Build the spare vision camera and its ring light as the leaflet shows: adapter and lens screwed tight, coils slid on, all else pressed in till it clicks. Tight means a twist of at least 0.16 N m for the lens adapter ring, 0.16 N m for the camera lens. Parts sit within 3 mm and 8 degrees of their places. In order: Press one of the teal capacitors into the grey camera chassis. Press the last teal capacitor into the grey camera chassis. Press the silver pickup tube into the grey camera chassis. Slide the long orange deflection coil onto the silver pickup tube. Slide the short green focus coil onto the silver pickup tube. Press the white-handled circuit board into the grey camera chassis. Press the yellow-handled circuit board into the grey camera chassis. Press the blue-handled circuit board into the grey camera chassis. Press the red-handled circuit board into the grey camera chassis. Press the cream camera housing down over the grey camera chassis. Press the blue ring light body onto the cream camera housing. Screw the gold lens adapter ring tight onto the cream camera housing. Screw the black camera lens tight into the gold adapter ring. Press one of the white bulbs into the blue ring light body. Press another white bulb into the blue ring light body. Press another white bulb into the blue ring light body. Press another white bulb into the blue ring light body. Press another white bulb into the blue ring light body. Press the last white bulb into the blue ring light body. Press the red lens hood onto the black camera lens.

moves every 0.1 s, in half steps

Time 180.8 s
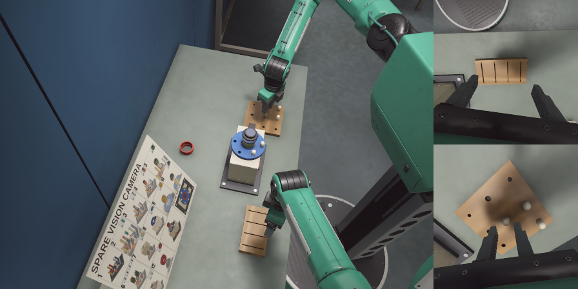C556 R561760467500600500568500574028e601654534 L552734342500600500458500409090e573648256

hold
R504522498
R504546498
R504550498
R504540498502500500472
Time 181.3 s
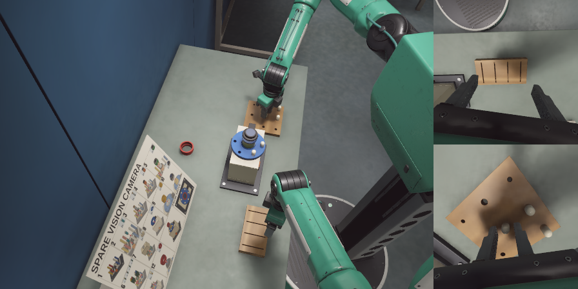C556 R561768467500600500568500573024e599658532 L552734342500600500458500409090e573648256

R504520498
hold
R502504500
R502500500
R502478498
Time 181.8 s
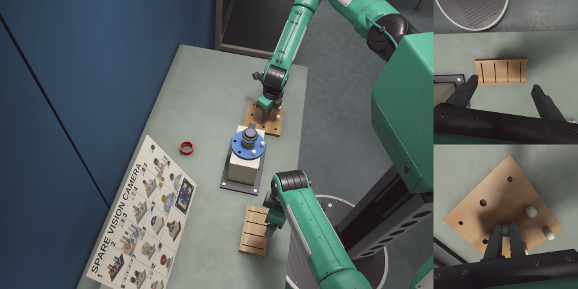C556 R561769466500600500568500573013e598660532 L552734342500600500458500409090e573648256

R499448492500496500500
R492420477500486500500
R484406457500476500500
R476404446500470500500
R471406438500466500500e465508487
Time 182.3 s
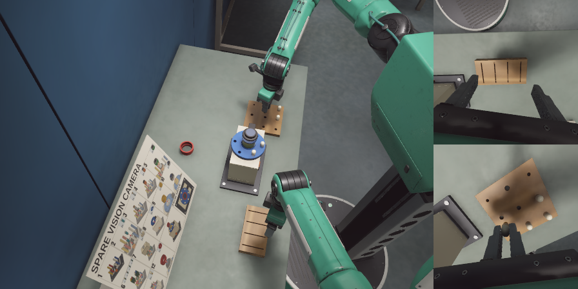C556 R556748457500600500553500585013e598656533 L552734342500600500458500409090e573648256

R468412432500462498500
R468416428500460500500
R468420428500458500500
R466420423500456500500
R463424421500456500500
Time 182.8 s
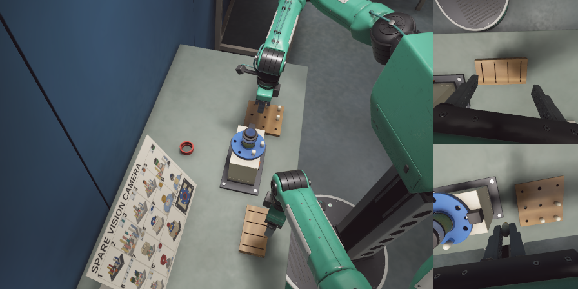C556 R547726438500600500518500598013e583661525 L552734342500600500458500409090e573648256

R461430419500454500500
R461434415502452500500
R461442413502450500500e403506422
R456456405500448500500
R456476405500446500500
